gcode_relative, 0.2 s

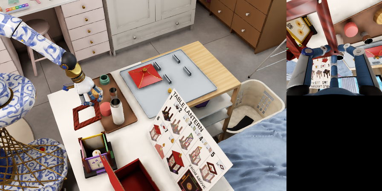R 561 -162 195, 27 -10 -96, 65 75 11, 23, tips 0 -20 146, 17 9 145, -17 10 145. Base. Camera 654 -1045 1195, 10 65 -75, 98 -20 -4

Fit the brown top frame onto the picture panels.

G91 G1 X4.1 Y-44.7 Z-2.2 A0.2 B3.9 C0.7 S8.4
M100 (thumb) 0.0 1.1 -1.3
M100 (middle) -1.4 0.5 1.1
